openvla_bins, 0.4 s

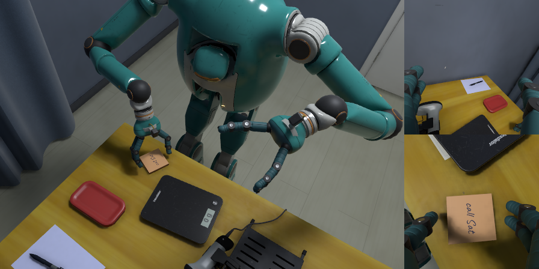R -165 74 1112, 13 89 44, -85 33 -42, 95, tips 0 -57 146, 12 55 147, -12 55 147. L 85 46 697, -88 43 -19, -47 -80 37, 126, tips 0 75 145, 12 -74 147, -12 -74 147. Camera 963, 7 -62 -78

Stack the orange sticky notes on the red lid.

127 131 131 128 127 127 192 128 128 128 128 128 128 128 128 128 128 128 128 128 128 128 255 128 128 128 128 128 128 128 128 128
